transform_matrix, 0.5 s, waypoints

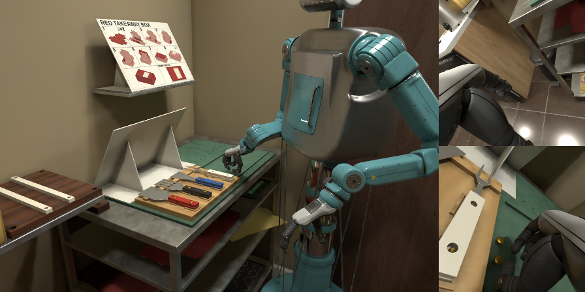R 319 -185 891, 4 -7 -100, 44 -89 8, 7, tips 17 31 105, 18 63 107, 6 43 72. L 270 330 885, 0 0 -100, -100 0 0, 96, tips 15 12 123, 21 -106 124, 4 -106 125. Base. Camera 699 999 1432, -25 -91 -32, -96 26 0
right matrix: 0.896 0.443 0.036 0.319 0.445 -0.893 -0.068 -0.185 0.001 0.077 -0.997 0.891; gripper: 0.007; thumb: 0.017 0.031 0.105; index: 0.018 0.063 0.107; middle: 0.006 0.043 0.072
left matrix: 0.000 -1.000 0.000 0.270 -1.000 0.000 0.000 0.330 0.000 0.000 -1.000 0.885; gripper: 0.096; thumb: 0.015 0.012 0.123; index: 0.021 -0.106 0.124; middle: 0.004 -0.106 0.125
base: 0.000 0.000 0.000

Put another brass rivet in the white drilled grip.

right matrix: 0.896 0.443 0.035 0.326 0.445 -0.893 -0.068 -0.180 0.001 0.077 -0.997 0.875; gripper: 0.009; thumb: 0.017 0.030 0.107; index: 0.018 0.064 0.108; middle: 0.006 0.043 0.075
left matrix: 0.000 -1.000 0.000 0.270 -1.000 0.000 0.000 0.330 0.000 0.000 -1.000 0.884
